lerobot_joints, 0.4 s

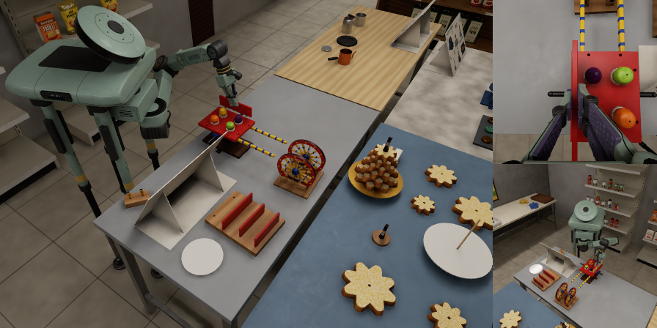R joints -104 100 52 120 61 96 -1, 539 203 203, 32 -13 -94, -41 -91 -1, 7. Torso joints 617. Base. Camera 830 -1123 1140, -13 70 -70, 98 18 0
{"j1.pos": -104.5, "j2.pos": 99.9, "j3.pos": 51.9, "j4.pos": 119.8, "j5.pos": 60.8, "j6.pos": 96.2, "j7.pos": -1.1, "grip.pos": 6, "t1.pos": 616.8, "forward.pos": 0.0, "left.pos": 0.0, "turn_left.pos": 0.0}

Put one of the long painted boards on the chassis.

{"j1.pos": -104.8, "j2.pos": 99.7, "j3.pos": 52.4, "j4.pos": 120.0, "j5.pos": 60.8, "j6.pos": 95.8, "j7.pos": -0.8, "grip.pos": 0, "t1.pos": 616.4, "forward.pos": 0.1, "left.pos": 0.1, "turn_left.pos": 0.0}
